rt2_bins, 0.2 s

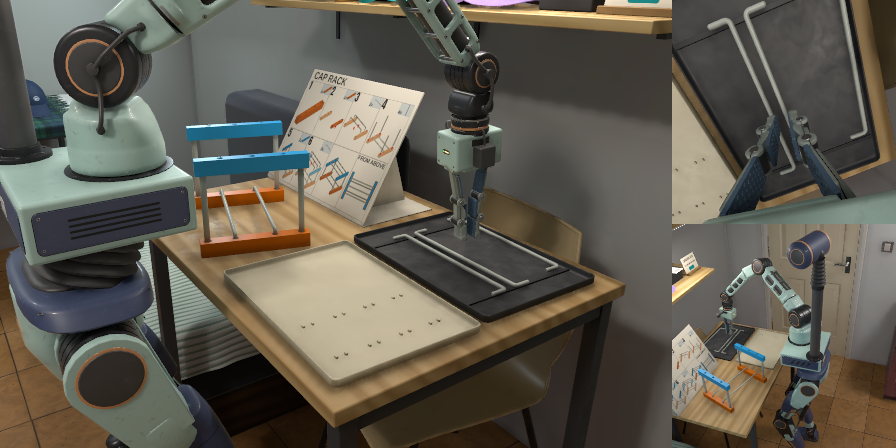R 584 -163 80, 8 0 -100, 99 -15 8, 15. Base. Camera -189 -873 498, 52 77 -37, 83 -56 0

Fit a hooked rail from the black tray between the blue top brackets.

0 133 112 121 127 126 144 227 128 128 128
